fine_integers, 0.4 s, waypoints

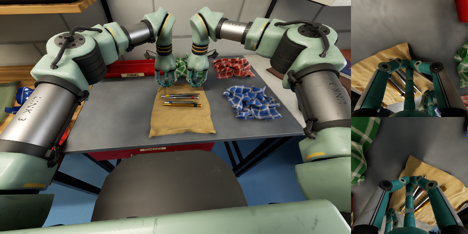R 600 -140 819, -1 0 -100, -100 7 1, 0, tips 0 -8 147, 7 4 147, -7 4 147. L 607 -6 819, -1 0 -100, 100 -6 -1, 0, tips 0 9 143, 7 -3 142, -7 -4 143. Base. Head -5 51. Camera 102 -7 1207, 62 -5 -78, -8 -100 0
59987,-13993,81890,21433,-22902,-37,0,0,-782,14672,678,385,14722,-671,393,14701,60719,-621,81862,-22831,-21467,131,19,0,870,14343,711,-316,14242,-686,-374,14280,0,0,0,-817,8969

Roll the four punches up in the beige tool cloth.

60040,-14063,81726,21455,-22951,20,1829,0,-1861,14656,1587,890,14711,-1582,897,14689,60720,-624,81866,-22787,-21621,-22,1985,0,-1234,12932,-1791,1025,12154,1883,1018,12086,71,-37,1,-817,8969
